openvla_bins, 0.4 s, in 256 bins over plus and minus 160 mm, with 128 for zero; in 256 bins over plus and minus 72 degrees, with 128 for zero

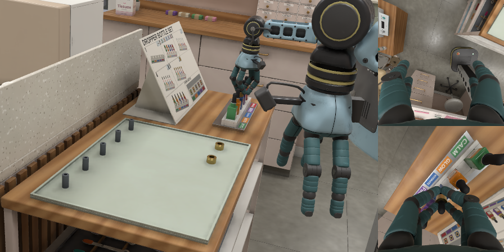R 191 -129 1680, -12 91 40, -90 8 -44, 0, tips 19 -7 131, 19 7 131, -19 14 132, -19 -12 132. L 162 74 656, -10 92 38, -6 -38 92, 112, tips 19 66 131, 19 -66 131, -19 -66 131, -19 66 131. Base. Camera 1459, 10 -92 -38

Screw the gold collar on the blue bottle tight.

125 119 125 125 147 136 0 128 128 128 128 128 128 128 128 128 128 128 128 128 127 129 128 128 128 255 128 128 128 128 128 128 128 128 128 128 128 128 128 128 128
